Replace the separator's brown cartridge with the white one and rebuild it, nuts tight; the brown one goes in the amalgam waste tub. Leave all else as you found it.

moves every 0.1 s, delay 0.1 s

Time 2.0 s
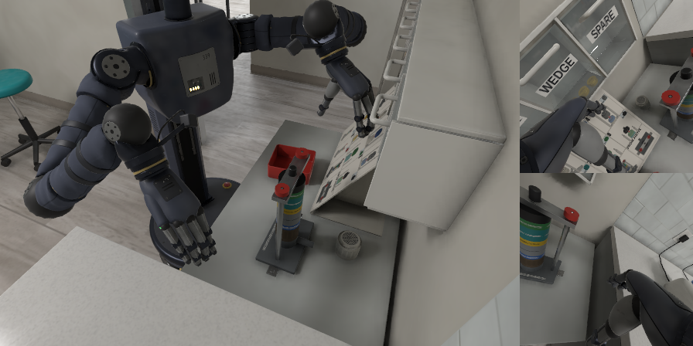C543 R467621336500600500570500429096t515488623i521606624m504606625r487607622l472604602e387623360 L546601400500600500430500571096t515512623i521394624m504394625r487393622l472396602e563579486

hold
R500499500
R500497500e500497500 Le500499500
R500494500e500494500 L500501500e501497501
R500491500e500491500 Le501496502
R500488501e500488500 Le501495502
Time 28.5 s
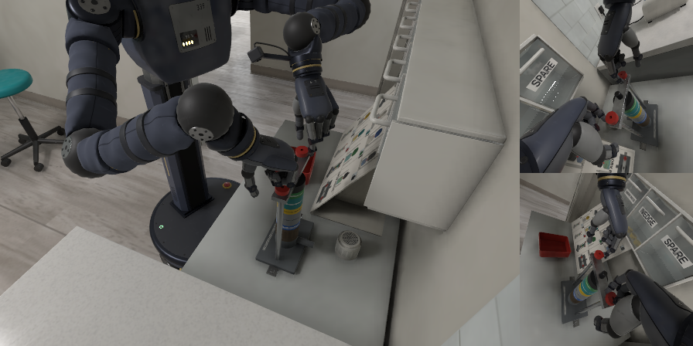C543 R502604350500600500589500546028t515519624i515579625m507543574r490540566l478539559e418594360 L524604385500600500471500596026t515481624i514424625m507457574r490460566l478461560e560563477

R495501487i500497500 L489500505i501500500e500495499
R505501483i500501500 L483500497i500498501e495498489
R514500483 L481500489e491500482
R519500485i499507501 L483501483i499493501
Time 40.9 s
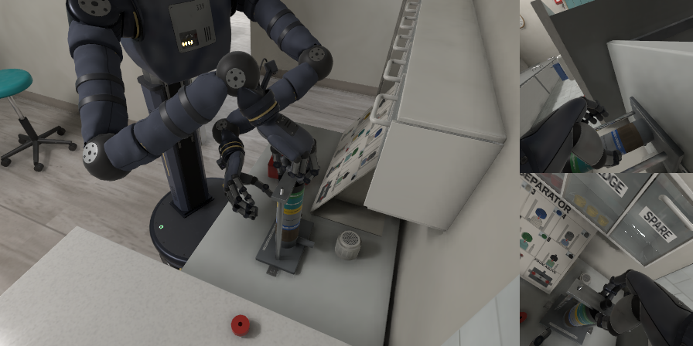C543 R516608363500600500592500461029t515524624i524567625m506567625r490540566l478539559e424600365 L499643373580534450553500585064t515493624i521413625m504413625r487413622l473411609e536591456

Rt501515497i499494499m499494498
Rr500500497
R500500500t501513497i499492499m500492498r500500497l501500498
R500498500i499492498l501501498
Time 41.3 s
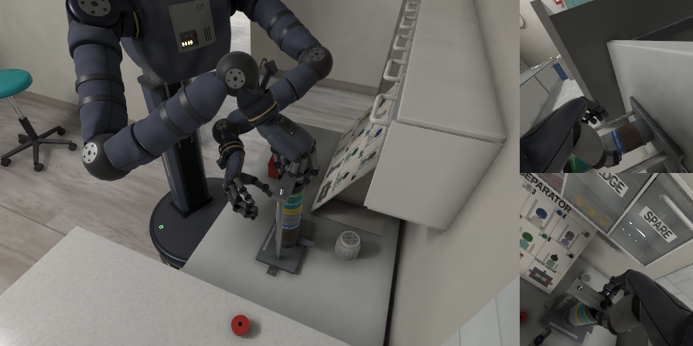C543 R515608363500600500592500461026t515527624i524568625m506568625r490540563l479539557e424600365 L499643373580534450553500585064t515493624i521413625m504413625r487413622l473411609e536591456

R500495500r500500497l500500498
R500490500r500500497l500500498
R500486500
R500485500t501514496r500501497l500501498
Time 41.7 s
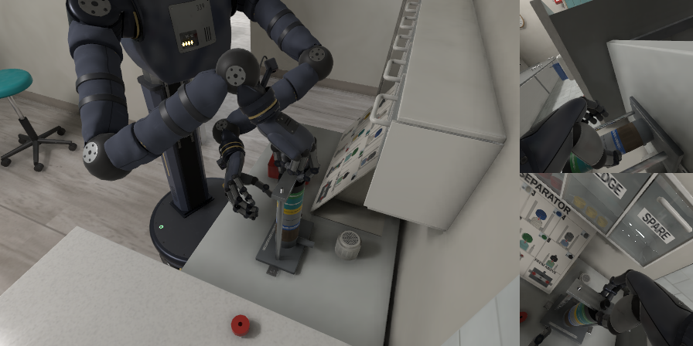C543 R515606363500600500592500461025t515527624i523567625m507567625r490540560l479540554e425600365 L499643373580534450553500585064t515493624i521413625m504413625r487413622l473411609e536591456

R500485500
R500486501
R500492501r500501499l500501499
R500497500
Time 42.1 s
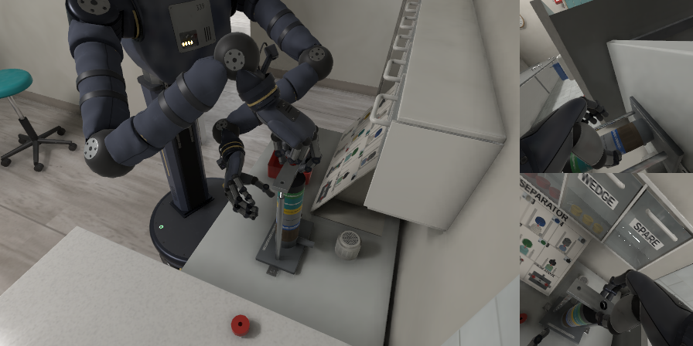C543 R515600363500600500592500461025t515527624i523567625m507567625r490541557l478541552e427597364 L499643373580534450553500585064t515493624i521413625m504413625r487413622l473411609e536591456

hold
Rr499502499
R499500499 L501500500
R495499493 L506500496
R489498484 L512499492
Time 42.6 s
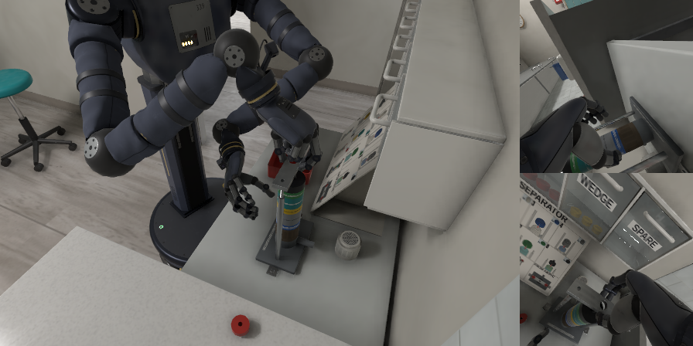C543 R515599363500600500592500461025t515527624i523567625m507567625r490543556l478542551e427596364 L499643373580534450553500585064t515493624i521413625m504413625r487413622l473411609e536591456

R483498474 L515499490
R478498467 L517500488
R474500460 L518500488
R471502457 L518499488e505493501
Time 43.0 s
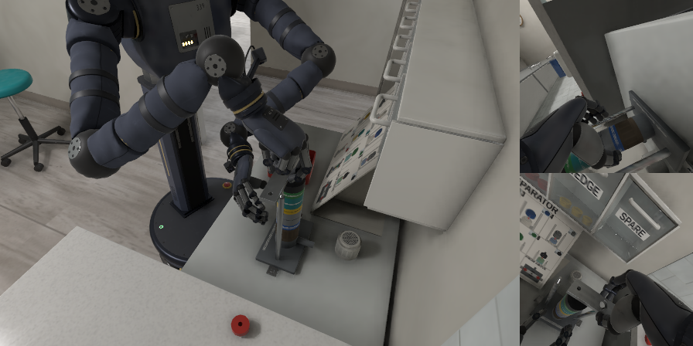C543 R509598352500600500592500461025t515527624i524567625m507567625r490543556l478542551e420595361 L506643369580534450553500585064t515493624i521413625m504413625r487413622l473411609e538589457

R470505456 L517500489e504493500
R471507455 L514500491t500495500i500505500m500504500r500504500l500505500e503495500
R472507455 L508499495m500505500r500505500l500506500
R472508456 Lt500495500i500505500m500505500r500505500
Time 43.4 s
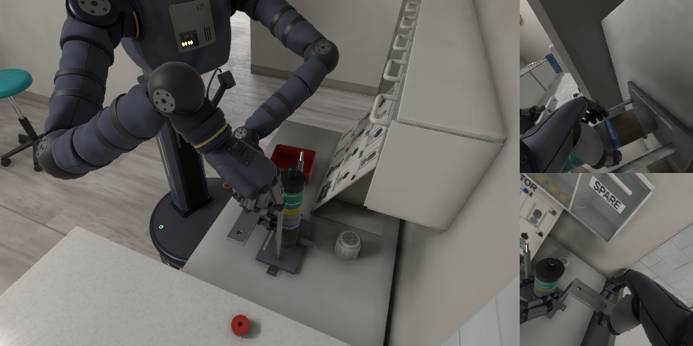C543 R496600332500600500592500461025t515527624i524567625m507567625r490543556l478542551e408593359 L513643364580534450553500585063t515492624i521414625m504414625r488413622l473412609e540587457

R472510456 L500500501t500496500i500505500m500505500r500505500l500505500
R473510456 Lt500501500i500505500m500505500r500505500l500505500
R473512456 Li500505500m500505500r500505500l500506500
R474513457 Lt500496500i500501500m500500499r500505500l500503500
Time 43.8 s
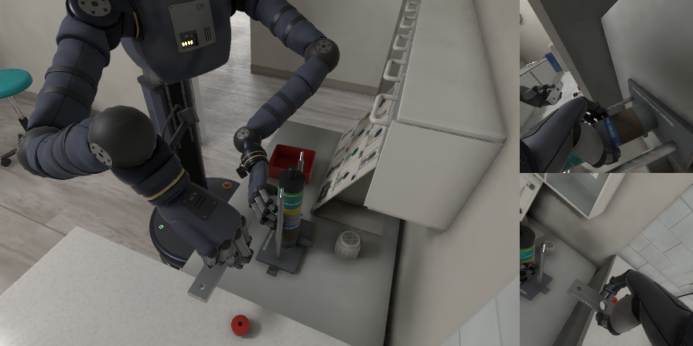C543 R484605312500600501592500461025t515527624i524567625m507567625r490543556l478542551e401591358 L514642364580534450553500585053t515488624i521420625m504420625r488420622l473420609e540587457

R475517460 Lt500488500i500502500m500499500
R478520465 Lt501482498i500504499m500500499r500501500
R486523477 Lm500503499r500502500
R494524489 Lt501484498i500508499m500505499l500502500
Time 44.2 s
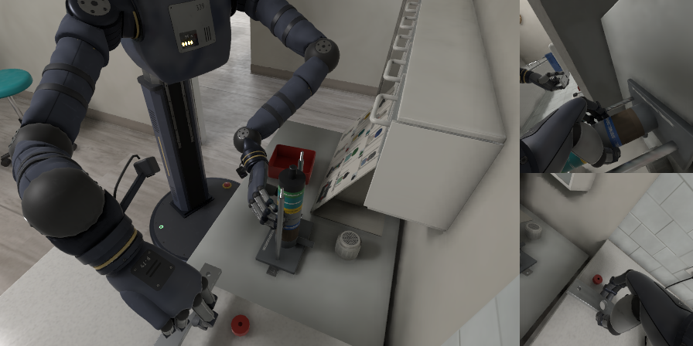C543 R473613294500600501592500461025t515527624i523567625m507567625r490543556l478542551e401589357 L514642364580534450553500585052t515487625i521421625m504420625r487422622l473422609e540587457

R498520497 Ll500502500
R499513500
Lt500485498m500504500
hold
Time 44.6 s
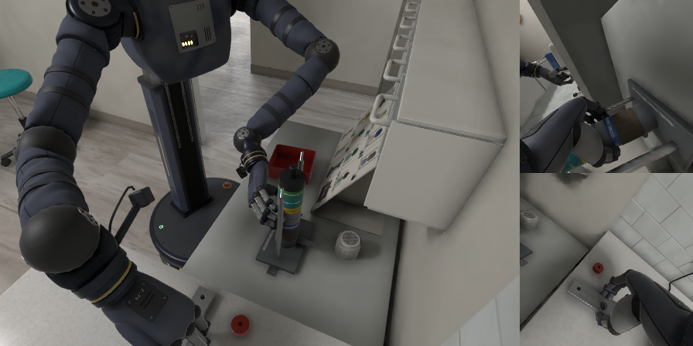C543 R471621291500600500592500461025t515526624i523566625m507567625r490543556l478542551e401591358 L514642364580534450553500585050t516486624i521421625m504421625r487422622l472423609e540587457

hold
R500502500t501507499i500497500m499496499 Lt500477496i500512499m500506499r501504499l501502500
Rt500501500i500500501m500499500 Lt501471494i499515498m500508498r501505499l501503500
Rt500498500i500502500m500502500 Lt501470493
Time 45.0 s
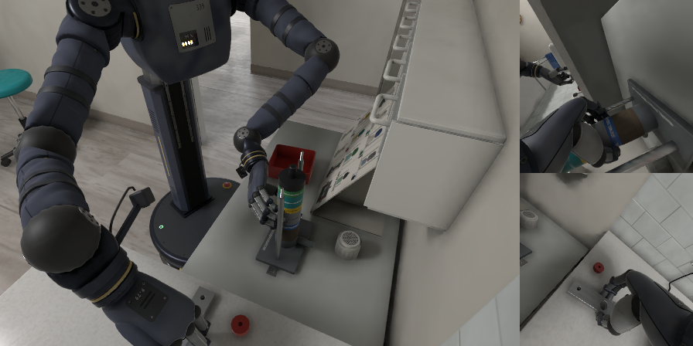C543 R471621291500600500592500461026t515526624i524567625m507567625r490543556l478542551e401591358 L514642364580534450553500585050t516486624i521421625m504421625r487422622l472423609e540587457

Rt500498500i500503500m500503500 Lt501469493i499516497m501509498
Rt500497500i500505500m500504500
Rt500497500i500504500m500504500
Rt500496500i500504500
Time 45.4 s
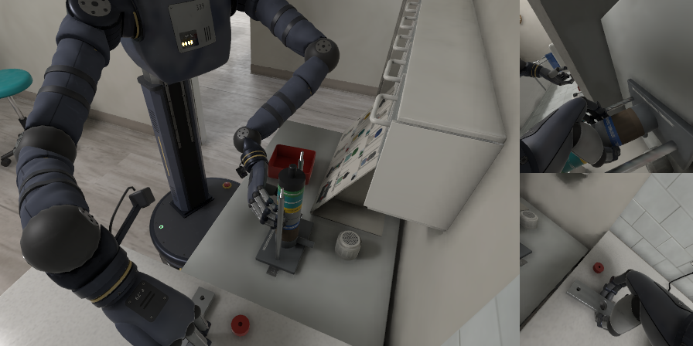C543 R471621291500600500592500461030t514524624i524568625m506569625r490543556l478542551e401591358 L514642364580534450553500585049t516486624i521422625m504422625r488422622l472423609e540587457

Ri500504500m500503500
Rt500497500
Rt500497500i500503500m501502500
L500498500
L500494500
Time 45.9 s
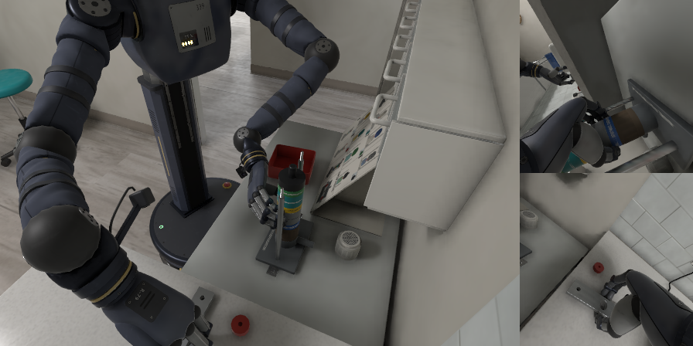C543 R471621291500600500592500461036t514521624i523572625m507572625r490543556l478542551e401591358 L514642364580534450553500585049t516486625i521422625m504422625r488422622l473423609e540587457

L500490500
Rt501505500i500499500m499498500r500497510l501497508 L499487500t498469493
R500497501t501503500i500501500m499500500 L495484504500499500500
R500489501t501496501i500506501m499506501 L490483510500498500500
